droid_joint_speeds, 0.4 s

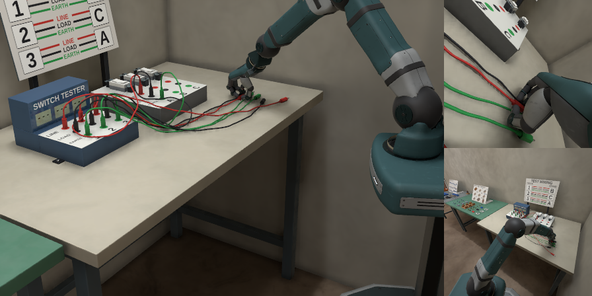R joints 45 38 92 11 -11, 527 -453 0, -5 -11 -99, 81 -59 2, 5, tips 18 32 107, 18 61 108, 6 43 74. Torso joints 477. Base. Camera 374 1338 667, 11 -90 -43, -99 -12 -1

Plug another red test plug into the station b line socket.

[0.00, 0.03, -0.01, -0.02, 0.00, 0.97, 0.000, -0.003, -0.001, 0.000, -0.003, -0.003, 0.000, 0.000, 0.000, 0.000, 0.000, 0.000, 0.000]
